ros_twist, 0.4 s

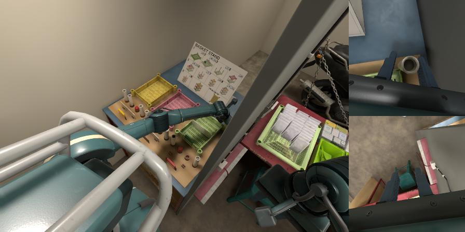R 359 -162 471, 0 0 -100, 0 100 0, 32. L 743 153 111, 57 -13 -81, -20 -98 2, 41. Base. Camera 140 -69 897, 37 44 -82, 81 -59 5

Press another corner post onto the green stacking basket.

right_twist: {linear: {x: 0.000, y: 0.000, z: 0.000}, angular: {x: 0.00, y: 0.00, z: 0.00}}
right_gripper: {position: 0.032}
left_twist: {linear: {x: -0.020, y: 0.003, z: 0.052}, angular: {x: 0.00, y: 0.00, z: 0.00}}
left_gripper: {position: 0.044}
cmd_vel: {linear: {x: 0.000, y: 0.000}, angular: {z: 0.000}}
